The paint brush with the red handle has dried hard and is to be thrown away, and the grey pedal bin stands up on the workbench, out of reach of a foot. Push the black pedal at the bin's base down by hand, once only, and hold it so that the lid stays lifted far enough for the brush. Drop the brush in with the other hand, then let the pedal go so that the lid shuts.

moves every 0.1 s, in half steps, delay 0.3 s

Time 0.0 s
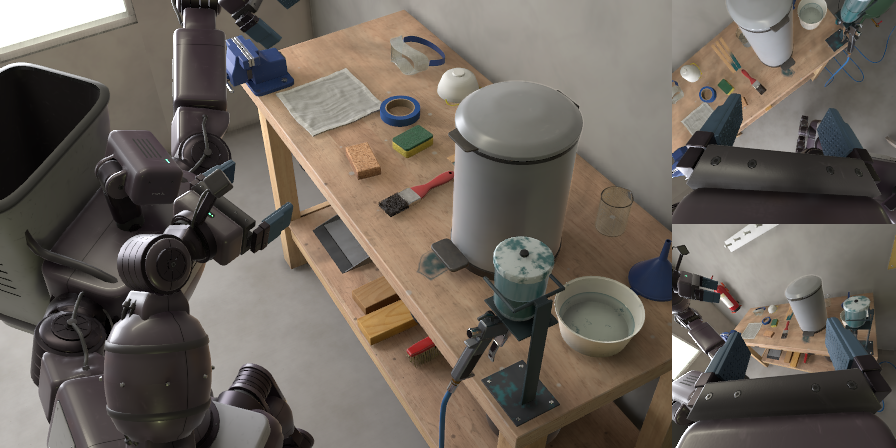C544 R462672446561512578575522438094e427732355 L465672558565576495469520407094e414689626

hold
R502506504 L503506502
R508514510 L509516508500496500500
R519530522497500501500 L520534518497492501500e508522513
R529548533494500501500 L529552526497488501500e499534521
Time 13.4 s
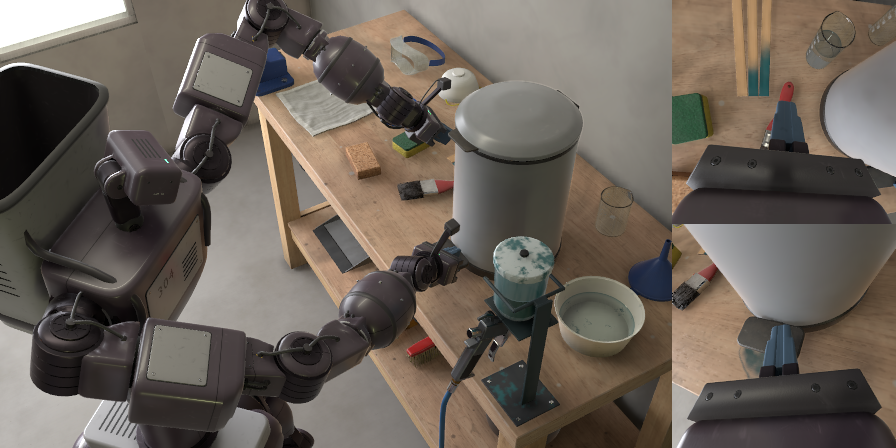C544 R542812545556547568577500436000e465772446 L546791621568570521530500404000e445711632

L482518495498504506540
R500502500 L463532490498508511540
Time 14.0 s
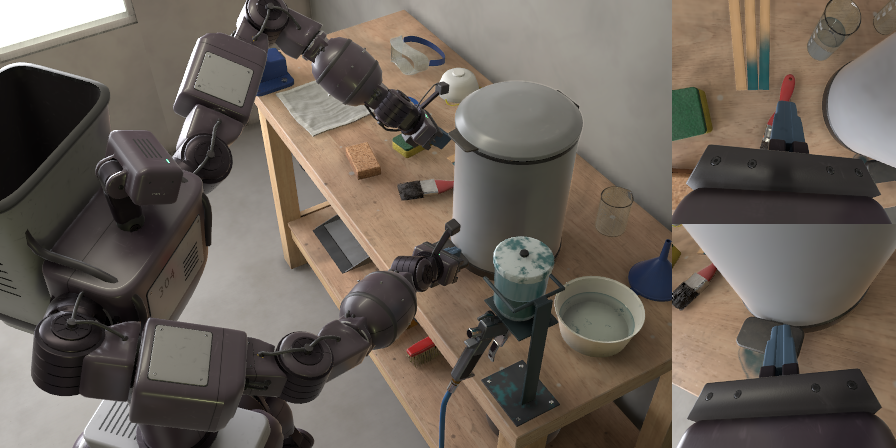C544 R542812545556547568577500436000e465772446 L542795620566573518527500404000e444711632

L478538493497508508540
L488526497498506506540
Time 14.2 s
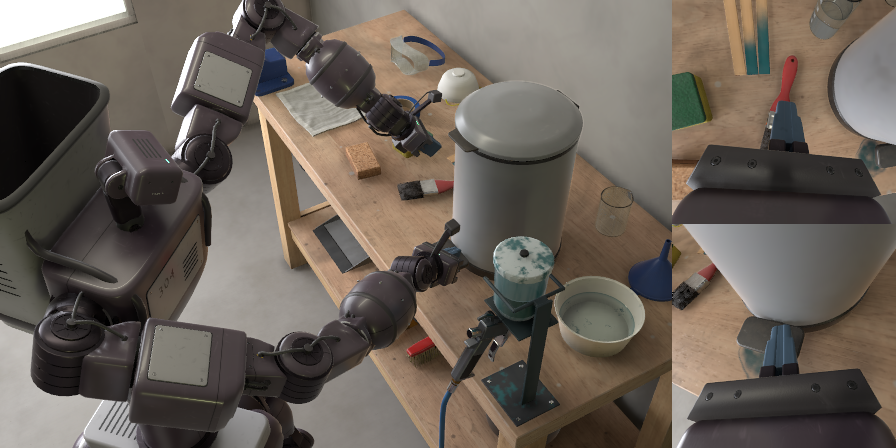C544 R542812545556547568577500436000e465772446 L536799618563576514522500402000e442710632

L494516498501502503540
L498508499500500500540
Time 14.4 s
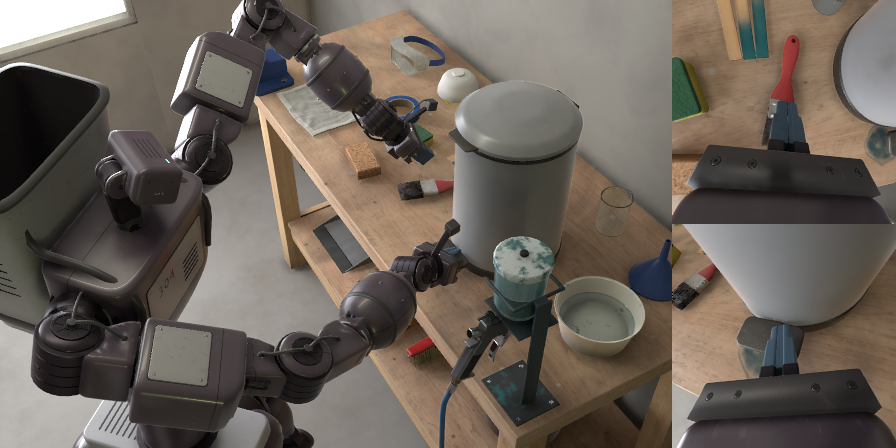C544 R542812545556547568577500436000e465772446 L532804617560579511518500402006e442710632

L498504499500500500537
hold
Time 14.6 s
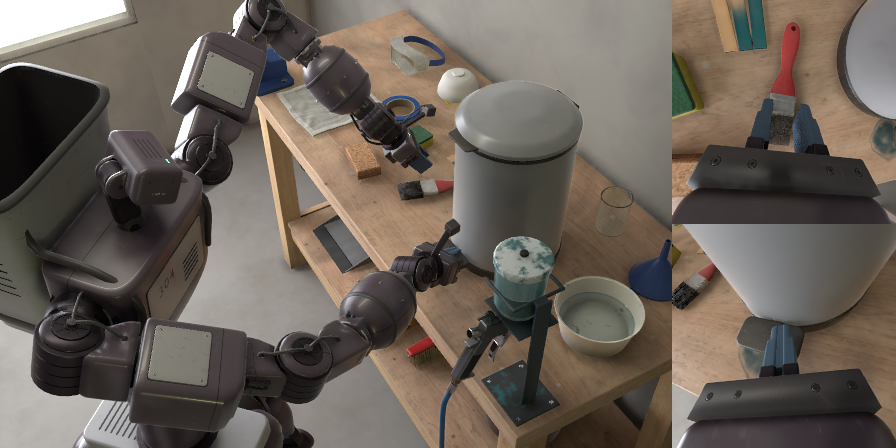C544 R542812545556547568577500436000e465772446 L531807617559581509515500401035e443711632

hold
L512510500
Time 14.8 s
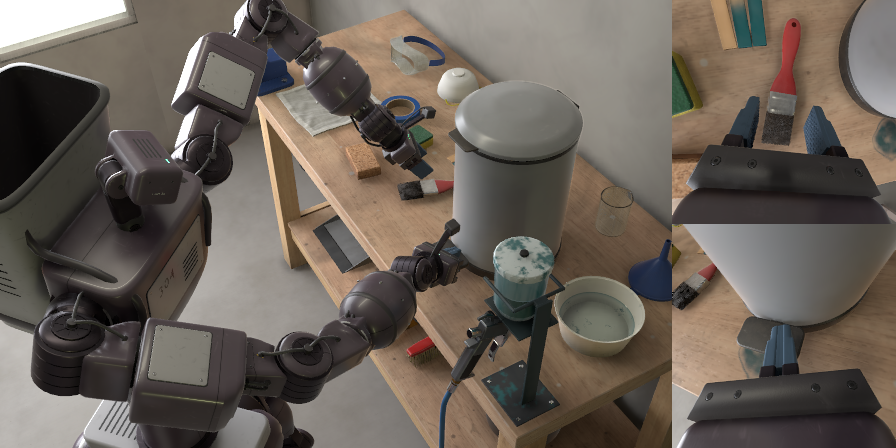C544 R542812545556547568577500436000e465772446 L530808617558581509515500401064e443711632

L522522503
L528538501
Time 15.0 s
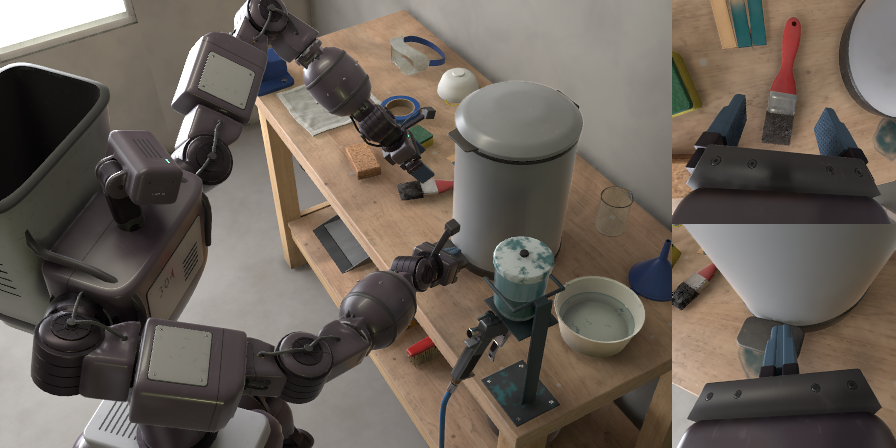C544 R542812545556547568577500436000e465772446 L530808617558581509515500401087e443711632

L527550503
L519552500
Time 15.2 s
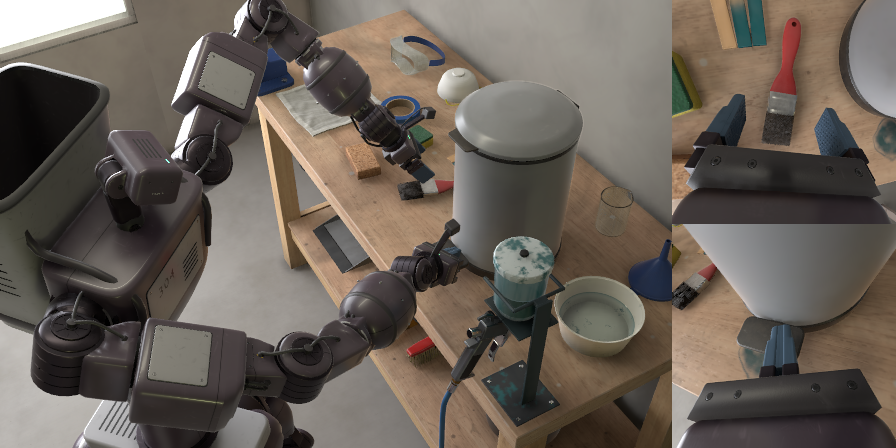C544 R542812545556547568577500436000e465772446 L531809617558581509515500401087e444712632

L512548500
L507538500
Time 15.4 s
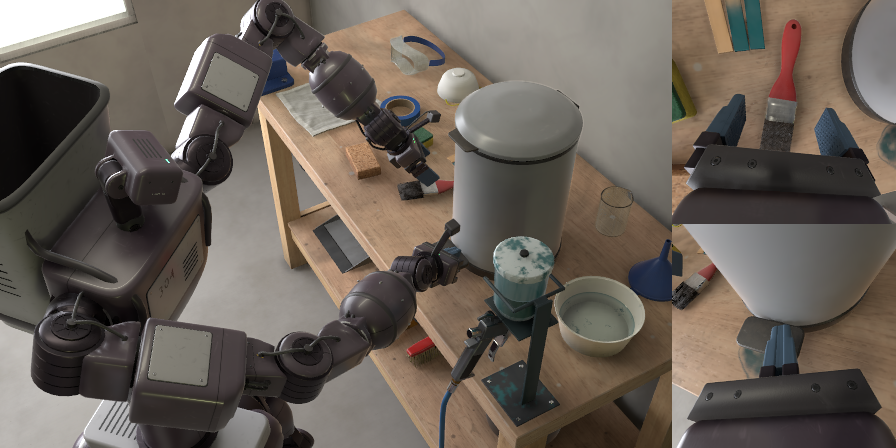C544 R542813545556547568577500436000e465772446 L534812617558581509515500401087e448715632

L503530502
L501520498
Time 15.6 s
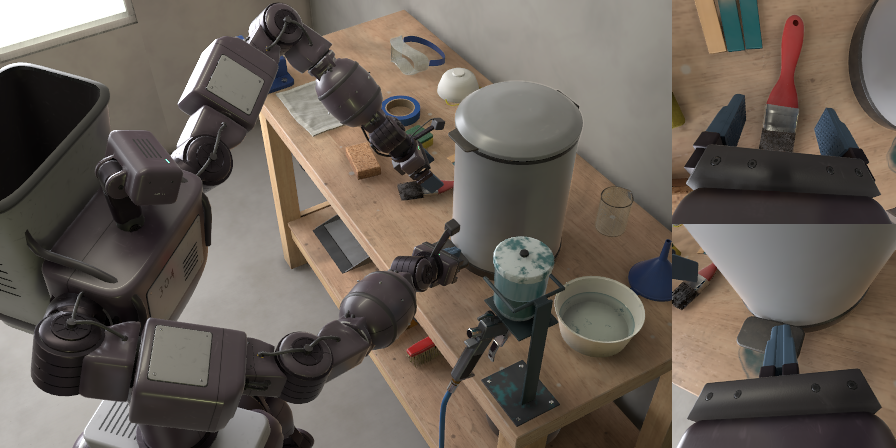C544 R542812545556547568577500436000e465772446 L536818617558581509515500401087e451719632

L500510500
L500504500
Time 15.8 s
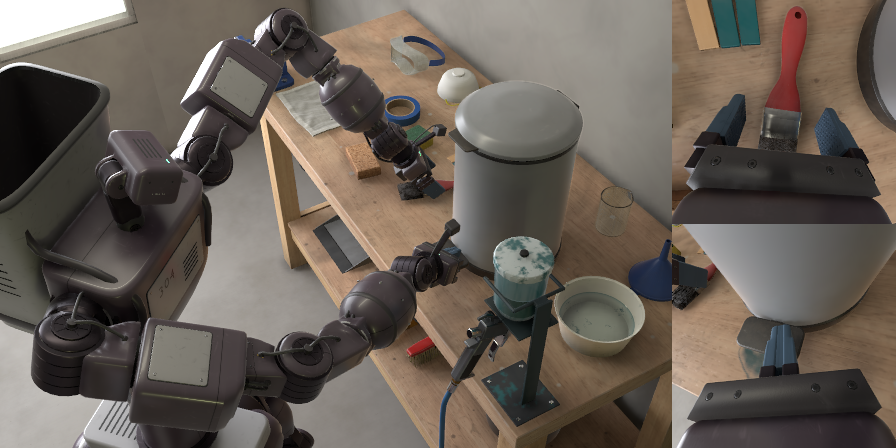C544 R542812545556547568577500436000e465772446 L537823617558581509515500401087e454721631

hold
hold
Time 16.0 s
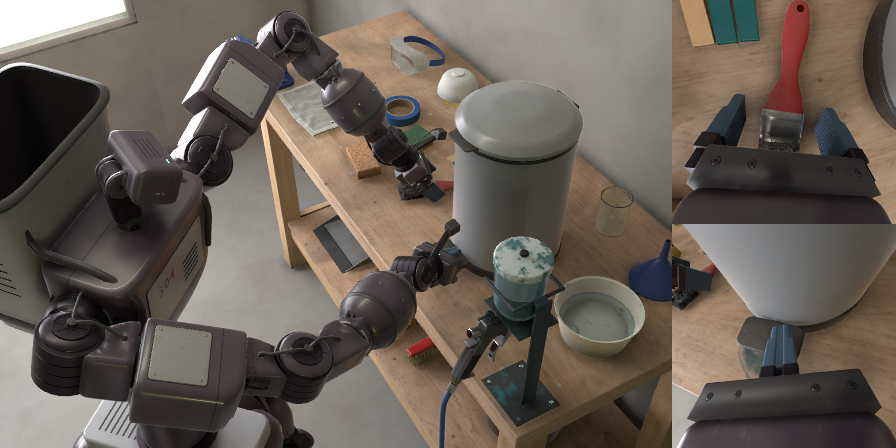C544 R542812545556547568577500436000e465772446 L537825617558581509515500401087e455723631

L500500500500500500460
L500500500500500500460
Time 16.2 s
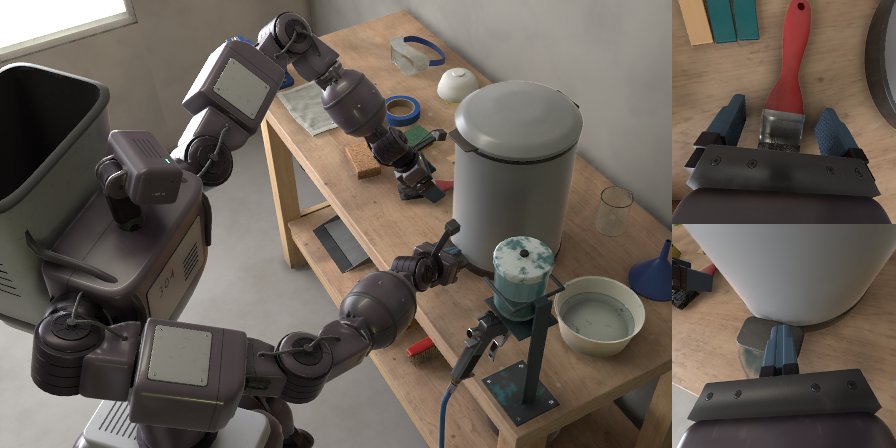C544 R542812545556547568577500436000e465772446 L537825617558581509515500401087e455723631

L500500500500500500460
L500500500500500500460
L500500500500500500460
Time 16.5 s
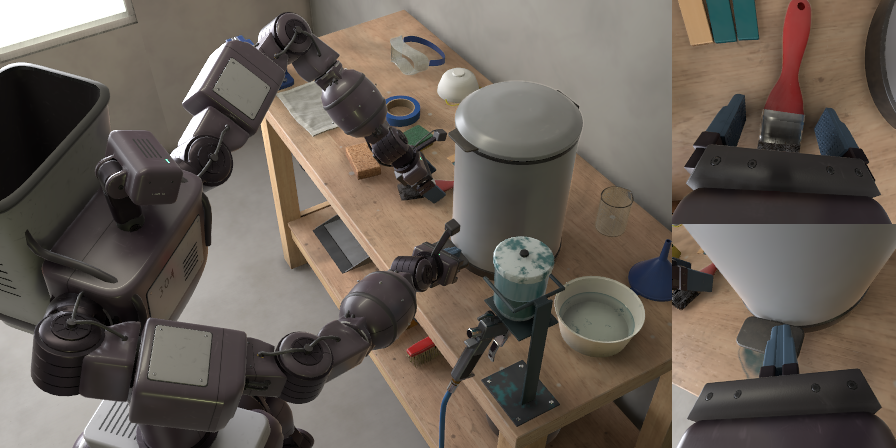C544 R542812545556547568577500436000e465772446 L537825617558581509515500401086e455723631

L500500500500500500460
L500500500500500500490
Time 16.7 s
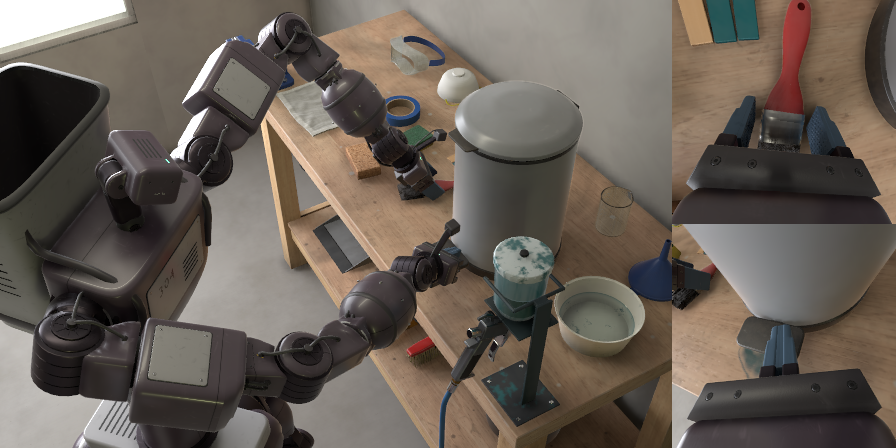C544 R542812545556547568577500436000e465772446 L537825617558581509515500401058e455723631

L500500500500500500490
L500500500500500500490
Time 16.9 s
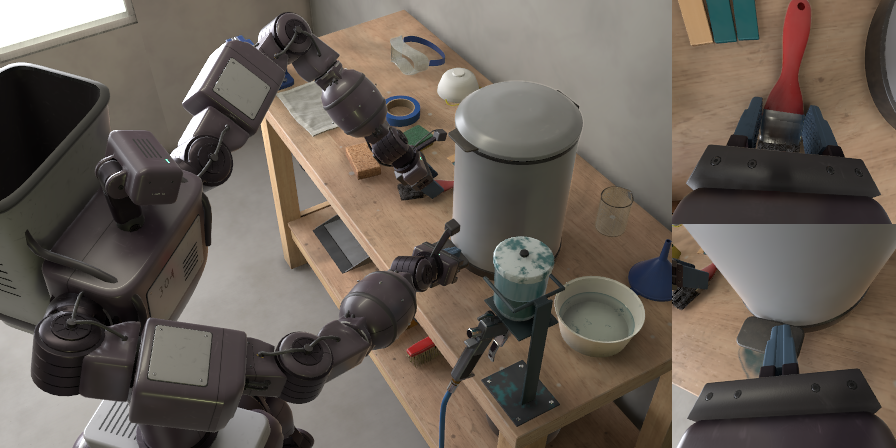C544 R542812545556547568577500436000e465772446 L537825617558581509515500401050e455723631

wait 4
L497490501
L493476503
L489448510
L484422513
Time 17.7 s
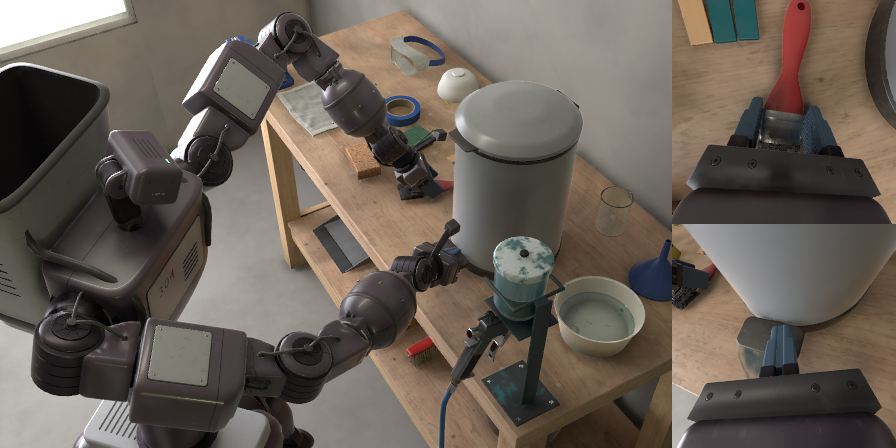C544 R542812545556547568577500436000e465772446 L537825617558581509515500401050e455723631

L481402514499504497500
L483394511500508493500
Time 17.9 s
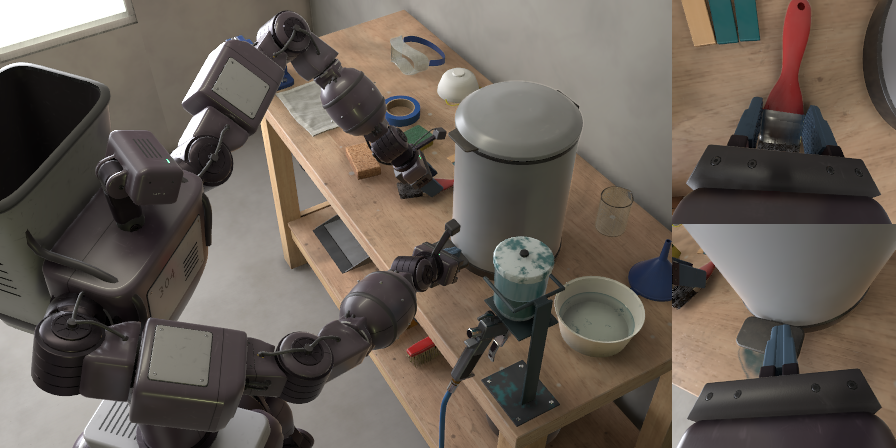C544 R542813545556547568577500436000e465772446 L537823617558581509515500401050e454722631

L486390507502510487500
L489390502504514483500e430450497
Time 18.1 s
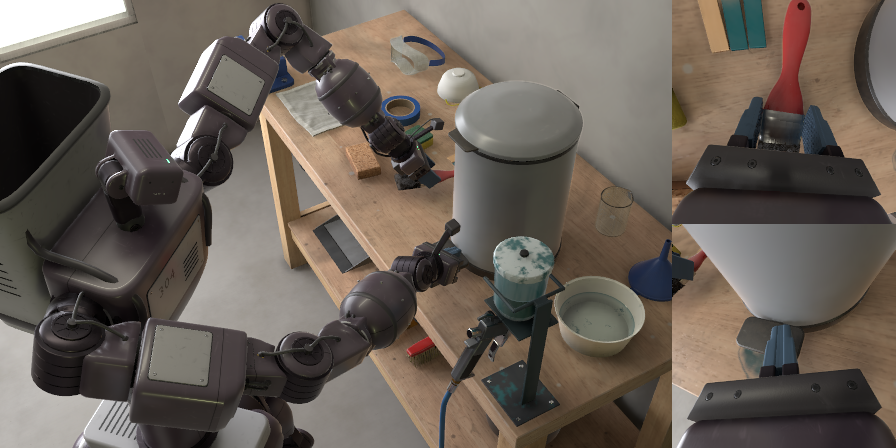C544 R542812545556547568577500436000e465772446 L535816619558581509516500401050e449717632

L495388497503516481500
L498388492504518479500
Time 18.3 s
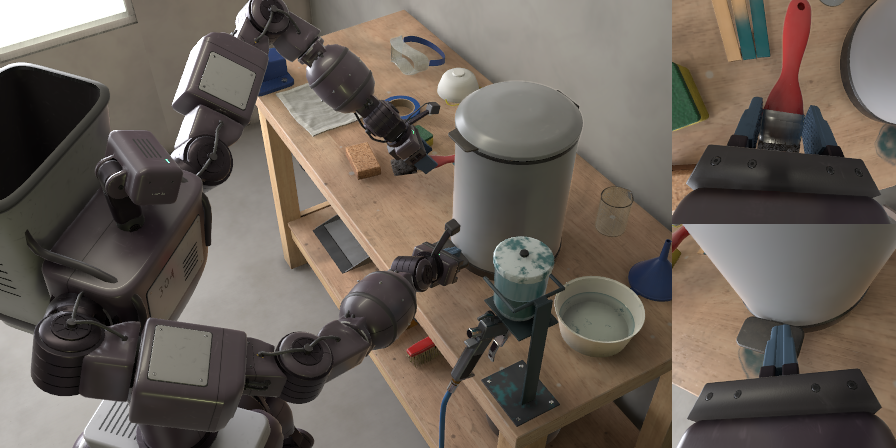C544 R542812545556547568577500436000e465772446 L533805620560579508513500401050e442710632

L502390487504520479500
L505400484503518478500
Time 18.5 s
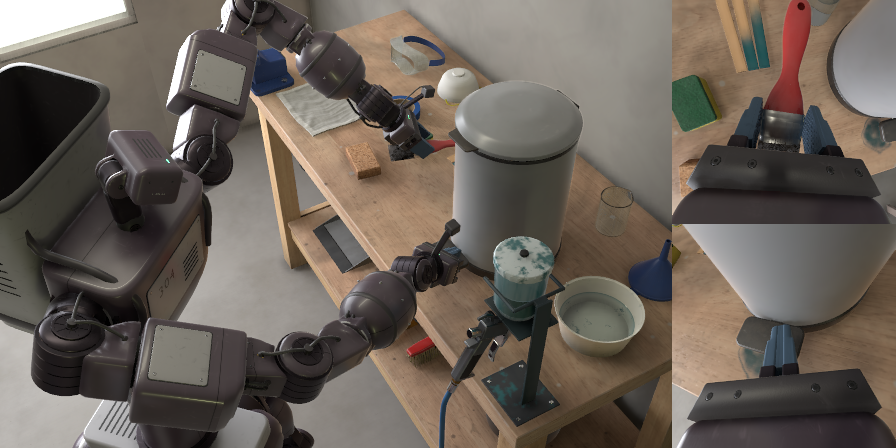C544 R542813545556547568577500436000e465772446 L532793621565576506508500400050e435704632

Re503488502 L505438489502512487500
Re506478502 L502478497
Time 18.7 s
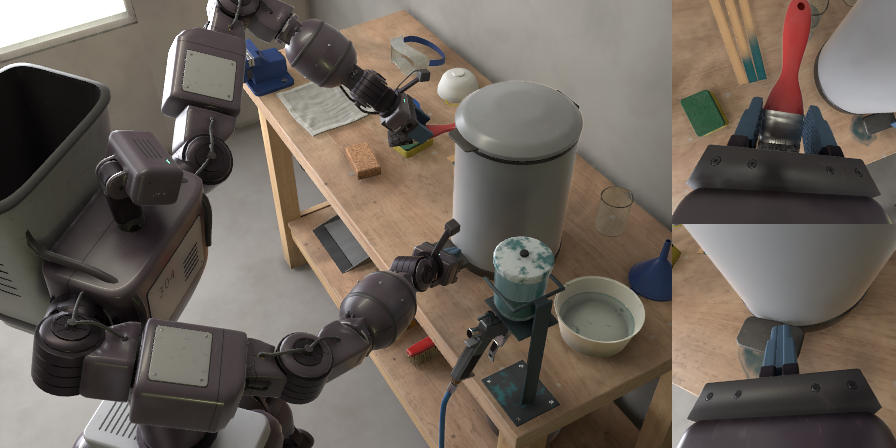C544 R542812545556547568577500436000e465772446 L532781620571570502502501400050e428699631

Re508474503 L502498501
R501504498 L503480495500504493500
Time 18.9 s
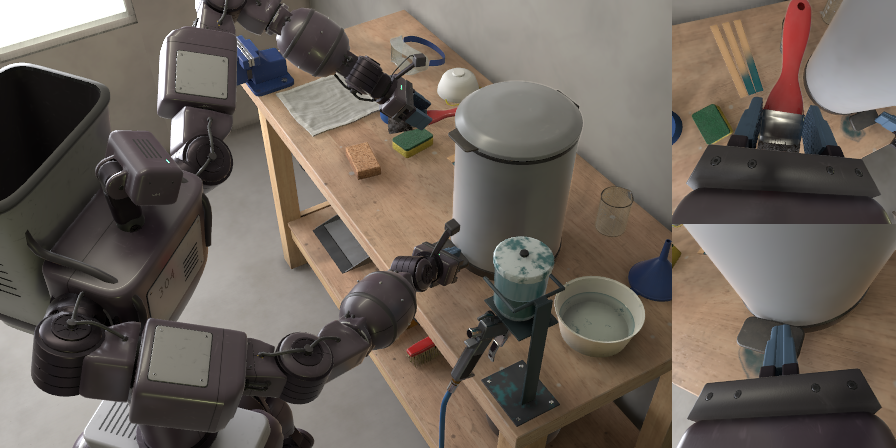C544 R542812545556547568577500436000e465772446 L532770618576564498495503400050e423695629

R503506499 L507450486502510487500
R501514498 L506438483503512485500
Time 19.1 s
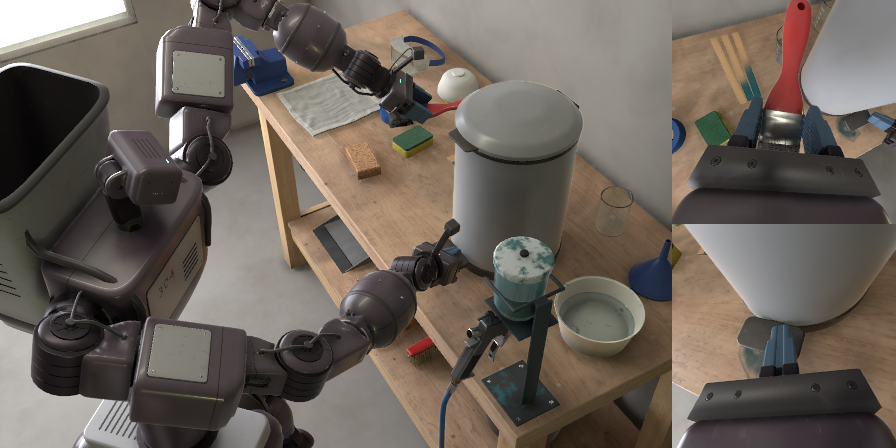C544 R542812545556547568577500436000e466770446 L532767617577563497493503400050e423693629

R500522500 L508446484503510488500
R500532500 L508464488501508491500
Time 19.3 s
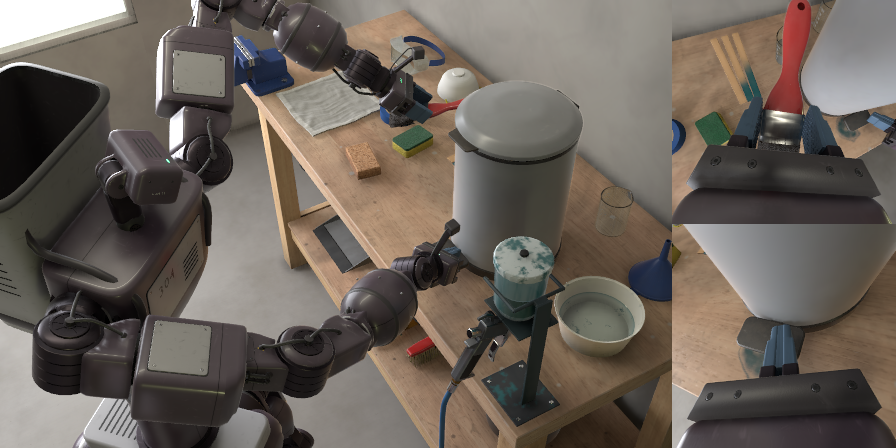C544 R542813545556547568577500436000e466768446 L533766617579562496492503400050e422693629

R500540500 L507480493
R502544497 L505490496499502497500
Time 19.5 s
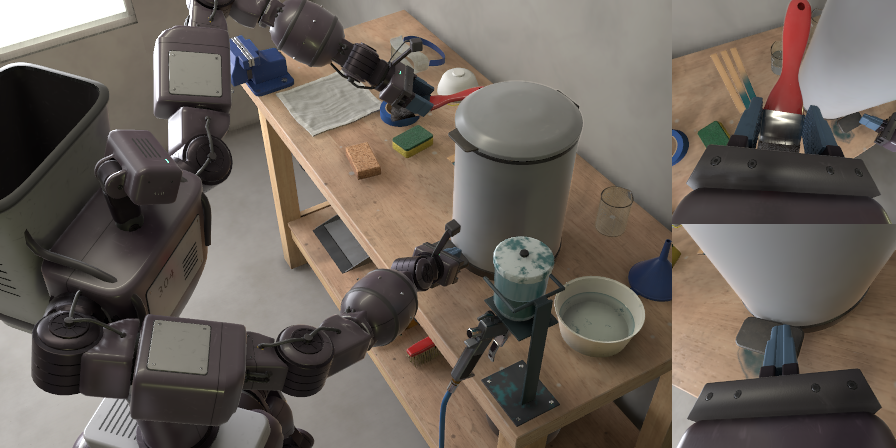C544 R542813545556546569577500436000e466768447 L533759615582557493488505401050e420691627

R502544497
R501540498
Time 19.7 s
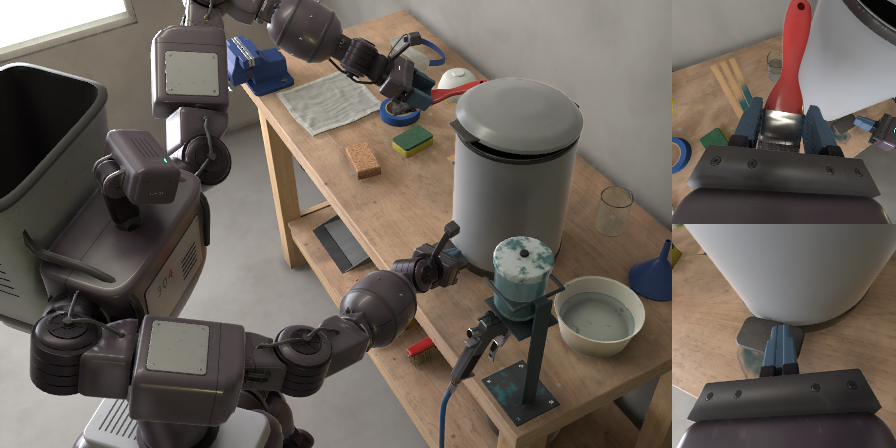C544 R542814545556545569577500437000e465769447 L534755614583555491485506401050e419690627

R500534500
R501526498
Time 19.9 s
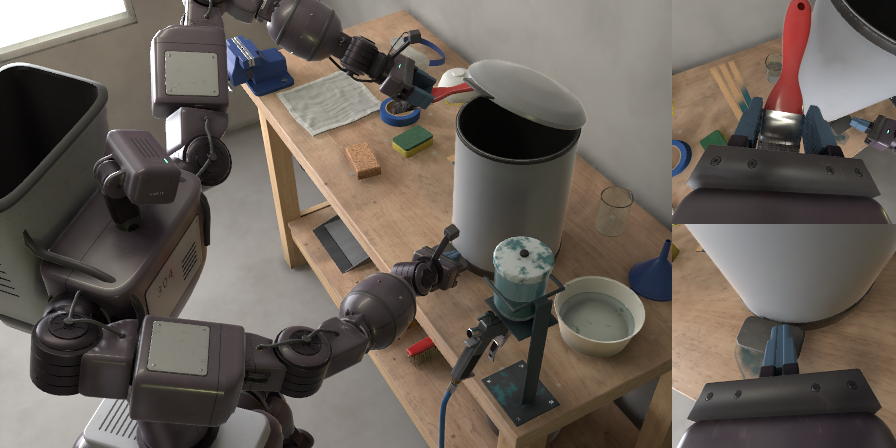C544 R542816545556545569577500437000e465770448 L534754613584554490484506401050e419689626

hold
hold
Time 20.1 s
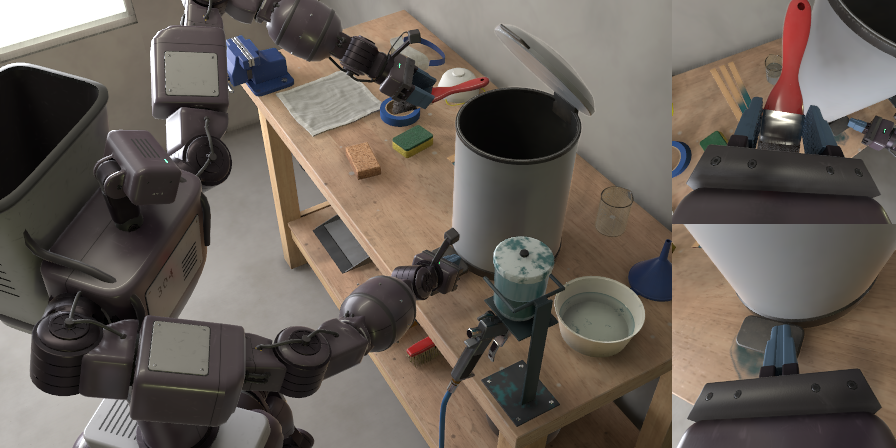C544 R542819545556545569577500437000e464772449 L534754613584554490484506401050e419689626

hold
hold
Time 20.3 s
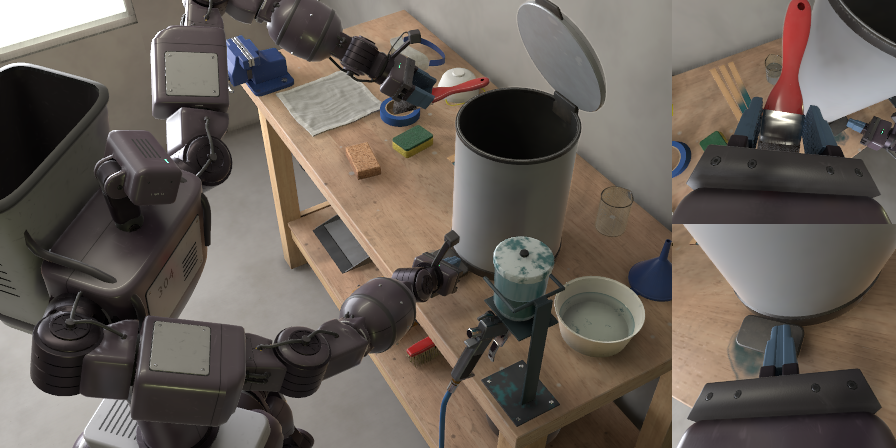C544 R542820545556546569577500437000e464772449 L534753613584554490484506401050e419689626

hold
L504500501
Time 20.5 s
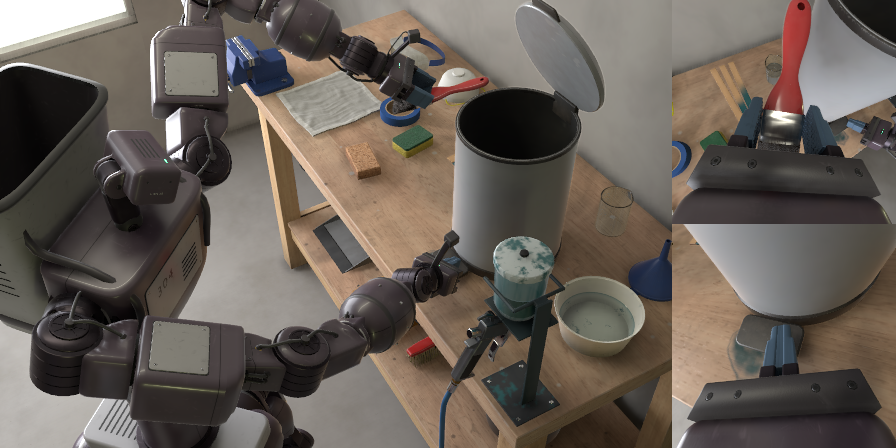C544 R542820545556546569577500437000e464772449 L534753613584554490484506401050e419689626

L506502502
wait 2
L503500502
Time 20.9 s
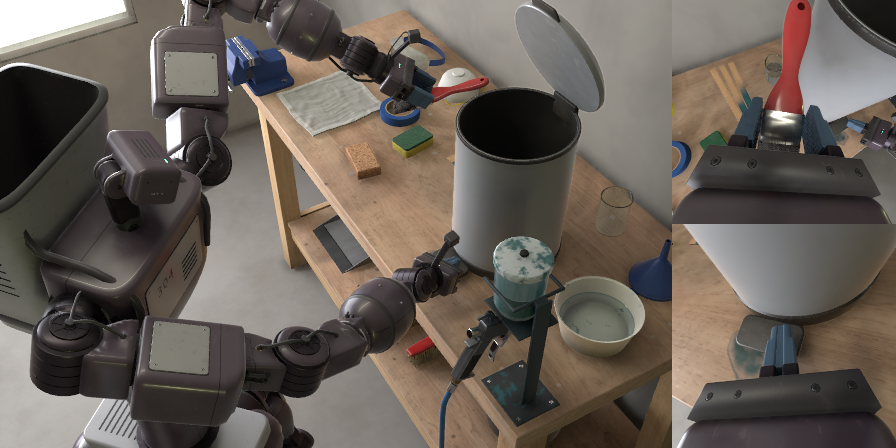C544 R542820545556546569577500437000e464772449 L534753613584554490484506401050e419689626

hold
L504498501501502498500
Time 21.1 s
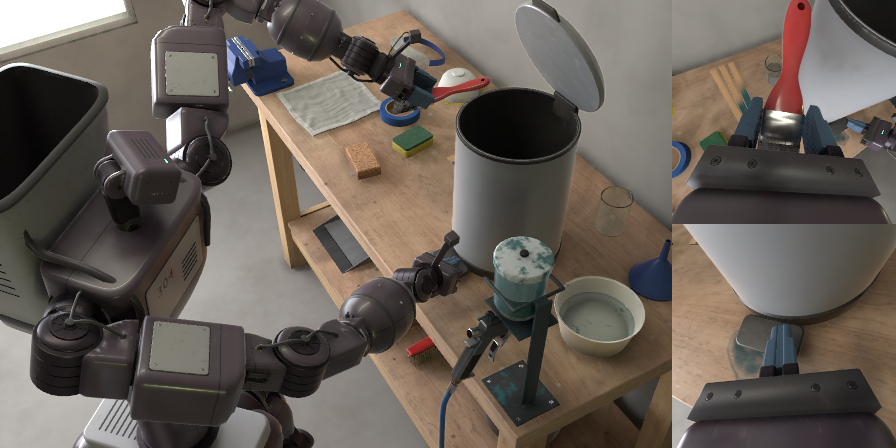C544 R542820545556546569577500437000e464772449 L534754613584554490484506401050e419689626

L506486494501504496500
L510470488501506491500
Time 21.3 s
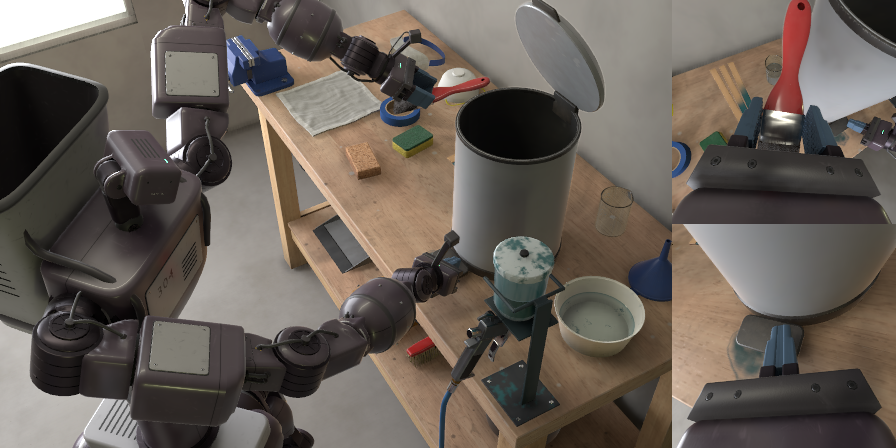C544 R542820545556546569577500437000e464772449 L535754613584554490484506401050e419689626

L516446475502512487500
L524428463503516481500
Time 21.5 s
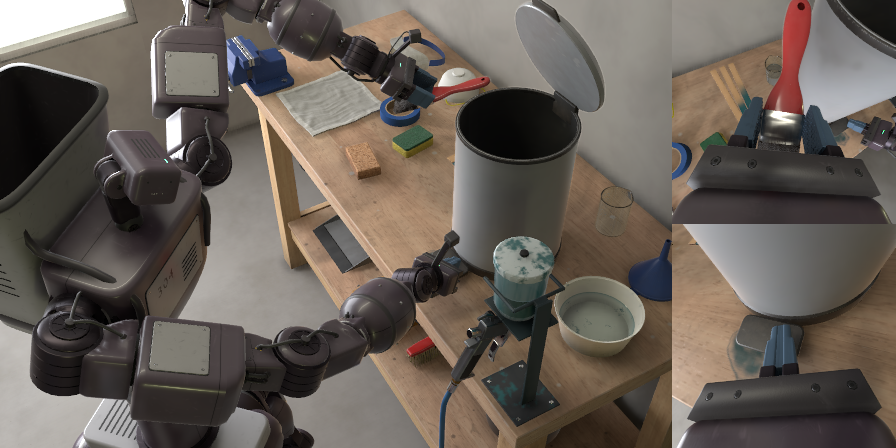C544 R542820545556546569577500437000e464772449 L535753613584553489483507402050e419689626

L532418451504518479500
L536418445504520476500
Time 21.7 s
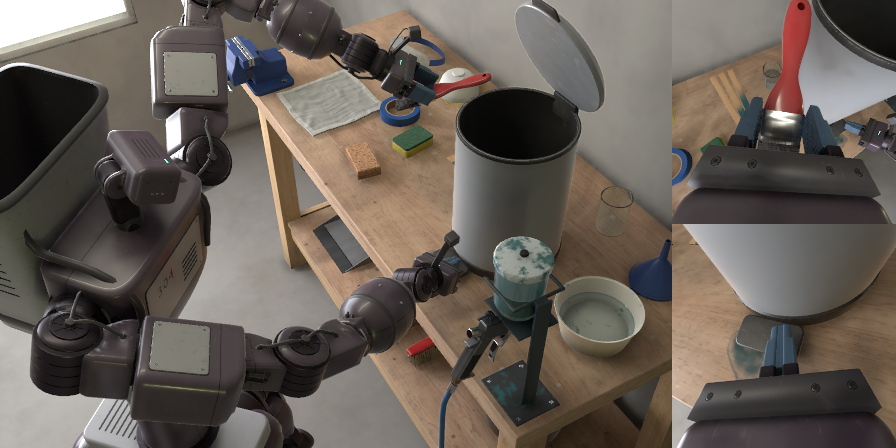C544 R542820545556546569577500437000e464772449 L536749611586550487481508402050e419689626

L541422441504520476500
L544428436503520478500
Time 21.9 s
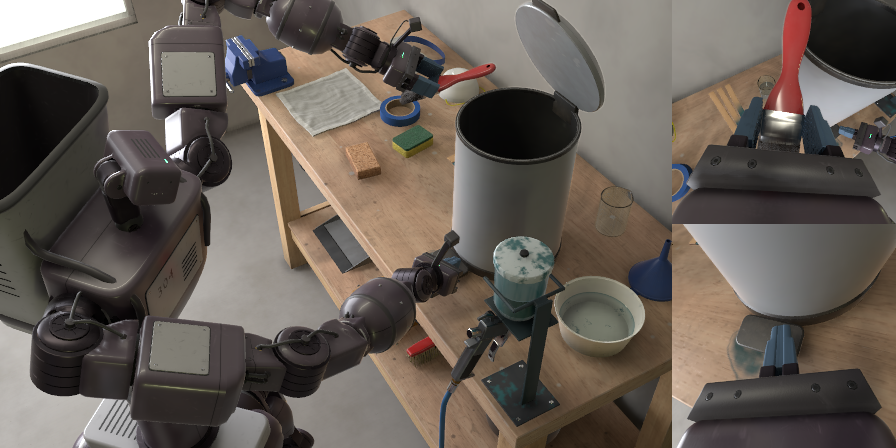C544 R542820545556546569577500437000e464772449 L538741607588544482476511404050e418687625

L548436433501518479500
L550446430503516481500
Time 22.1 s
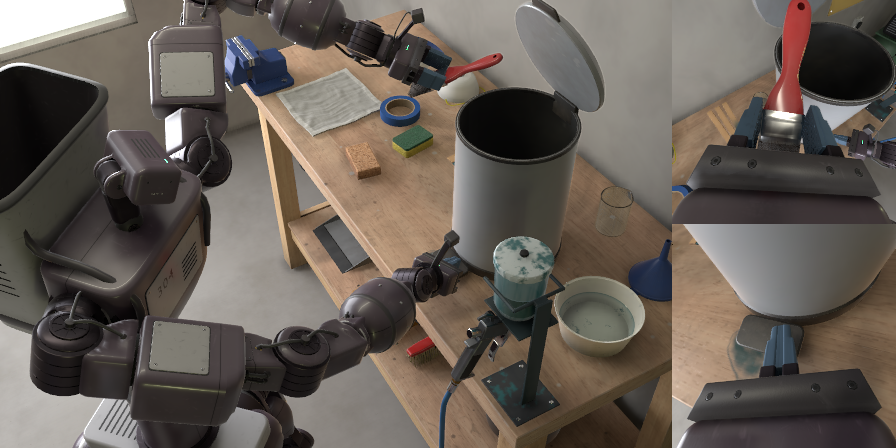C544 R542820545556546569577500437000e464772449 L542732601590536476470514406050e419686624

L556456429503516481500
L559470428501514484500e571550515
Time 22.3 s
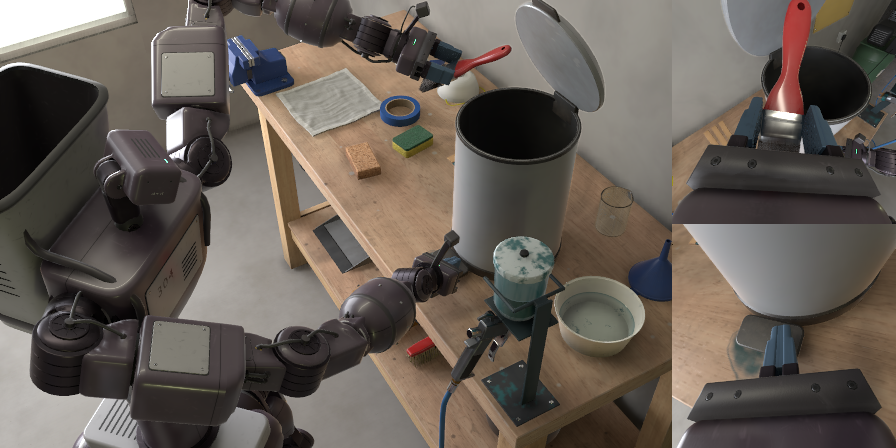C544 R542820545556546569577500437000e464772449 L547724594591530470464518408050e422687625

L560486427500510488500
L558504433500504493500
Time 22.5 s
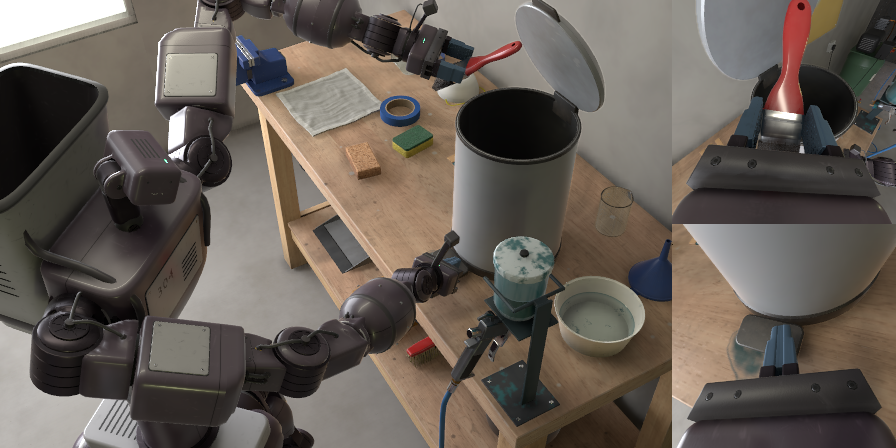C544 R542820545556546569577500437000e464772449 L552719586591524466460522411050e427691626

L552524446
L543536459
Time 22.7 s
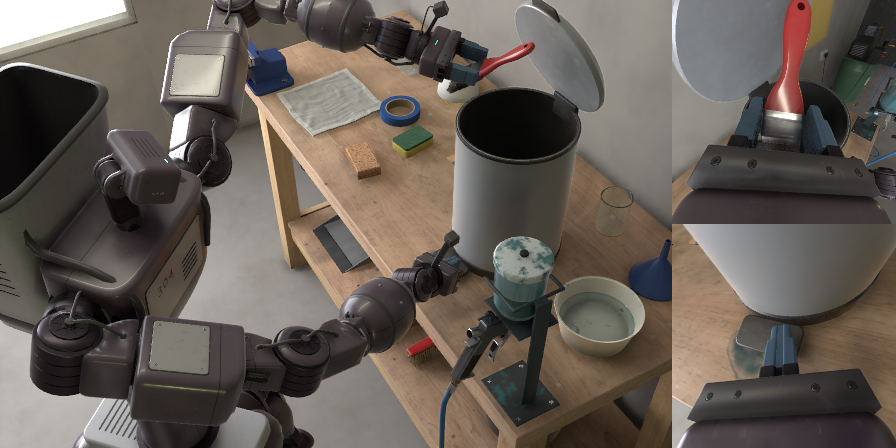C544 R542820545556546569577500437000e464772449 L558716578590519461457524413050e434696628

L532540473
L520538484
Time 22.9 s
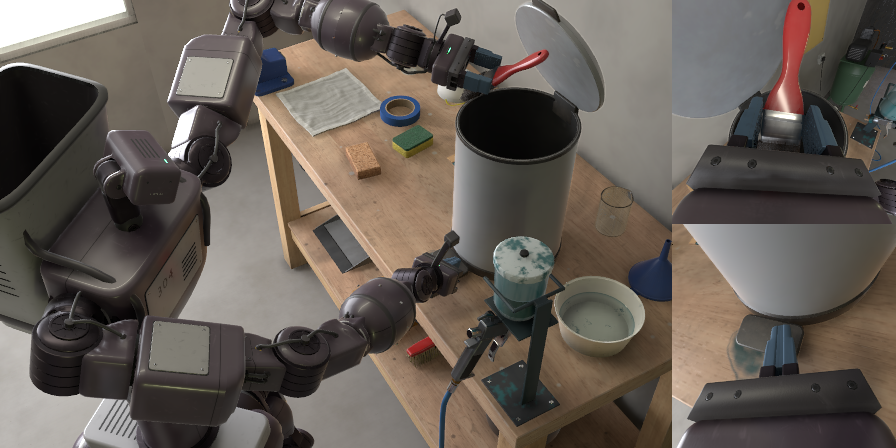C544 R542820545556546569577500437000e464772449 L563717571590517460457525413050e443703629

L512528496
L507518500500500500530
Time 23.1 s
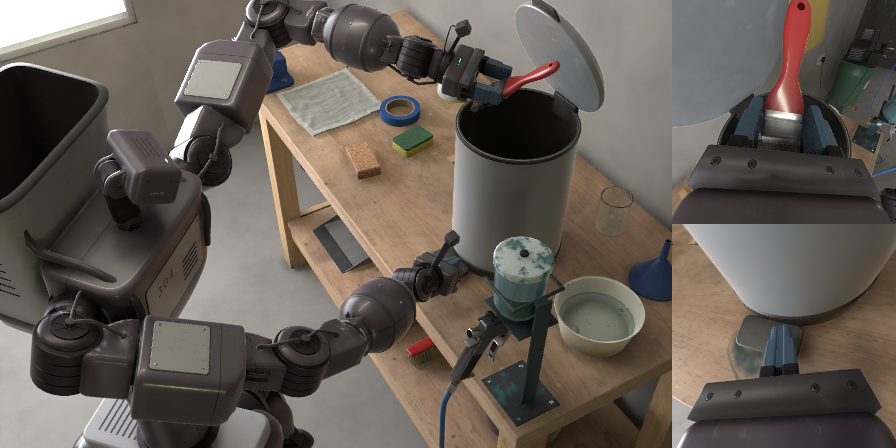C544 R542820545556546569577500437000e464772449 L567721567590517460457525413050e450710630

L504508501
hold
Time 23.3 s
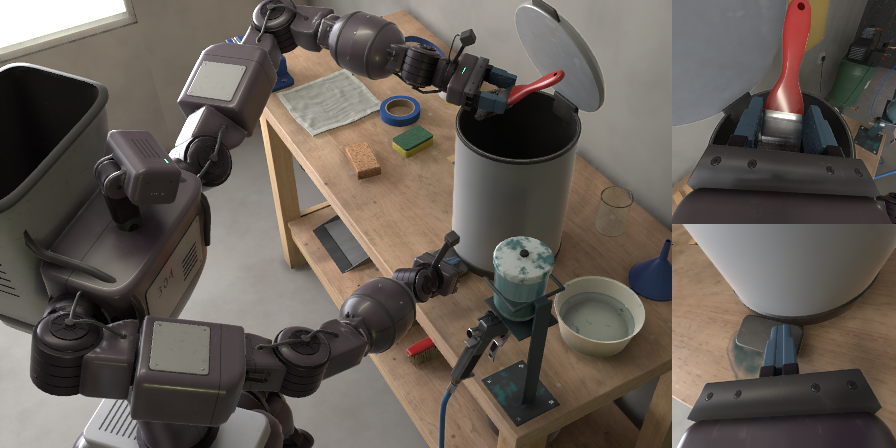C544 R542820545556546569577500437000e464772449 L569725566590517460457525413050e453714629

hold
L503504502
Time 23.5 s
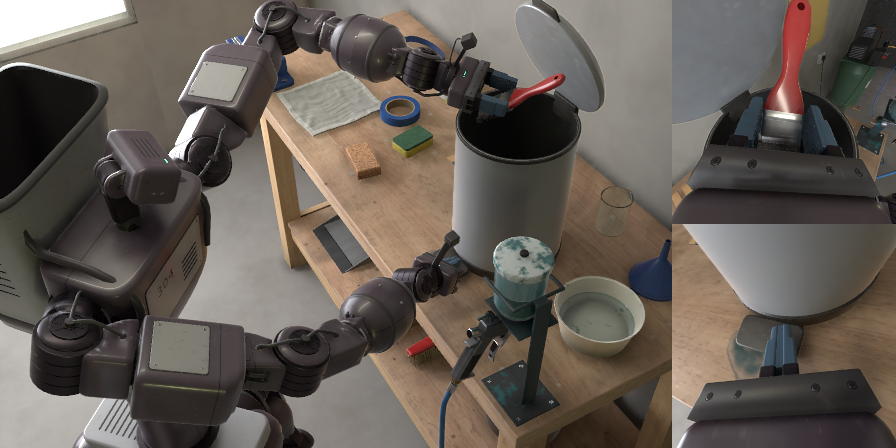C544 R542820545556546569577500437000e464772449 L569726566590517460457525413050e454715629

hold
L502504501499500502514
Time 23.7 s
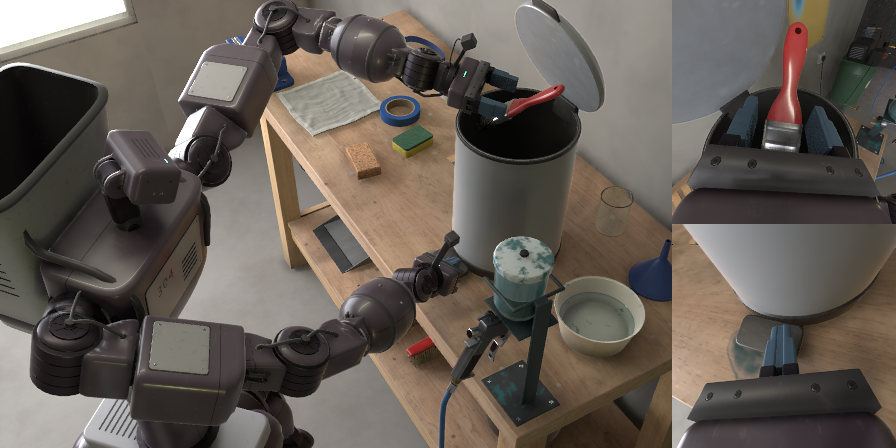C544 R542820545556546569577500437000e464772449 L569726566590517460457526413067e454715629

L491504503499498504500
L476504508500496507500
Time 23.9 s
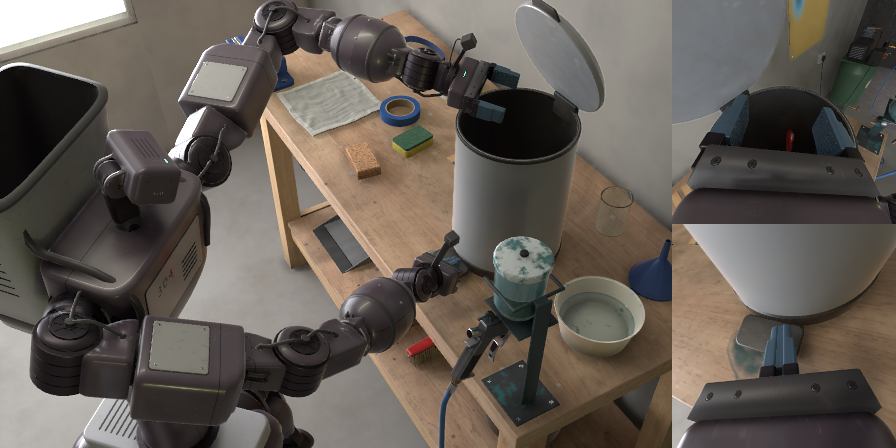C544 R542820545556546569577500437000e464772449 L569726566590517460457526413080e454715629

L455504511498492513500
L441506514497488519500
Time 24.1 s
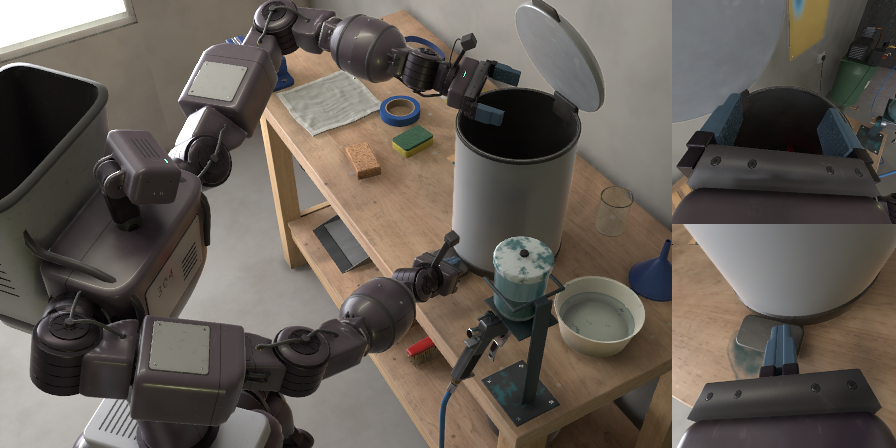C544 R542820545556546569577500437000e464772449 L569726566590517460457525413094e454715629

L435506515496484524500
L436508518497484527500
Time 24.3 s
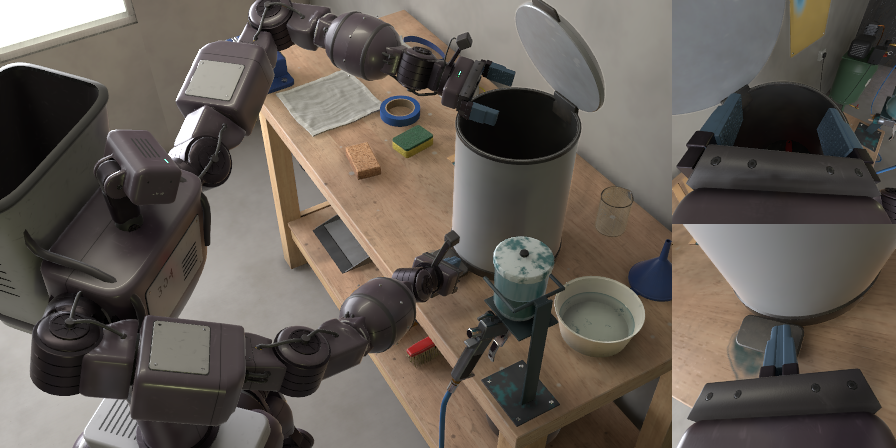C544 R542820545556546569577500437000e464772449 L565726567590520462458524412094e451712630

L437508516496484528500
L437508516496484528500
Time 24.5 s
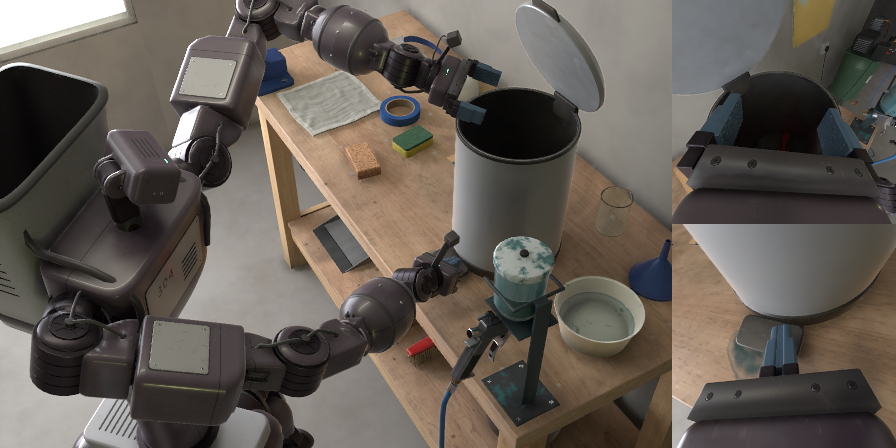C544 R542820545556546569577500437000e464772449 L558727568590526466461519410094e445705629

L440508516497484527500
L442506515497486522500
